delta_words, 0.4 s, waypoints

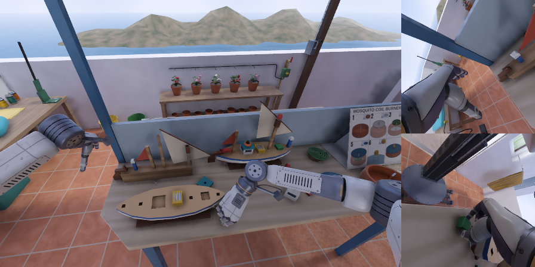R 93 618 285, -30 94 17, -48 0 -87, 16, tips 15 23 124, 15 65 126, 7 44 67, -9 40 59, -20 39 55. L -423 446 430, -32 95 -6, 15 -1 -99, 96, tips 15 12 123, 21 -106 124, 4 -106 125, -13 -107 122, -28 -104 102. Base. Camera 642, 0 61 79, 100 0 0

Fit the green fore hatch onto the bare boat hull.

R up 13 tipnear 1 close 14t501515497i502485496m500500500r500500499l501499503 L away 1 B500500500
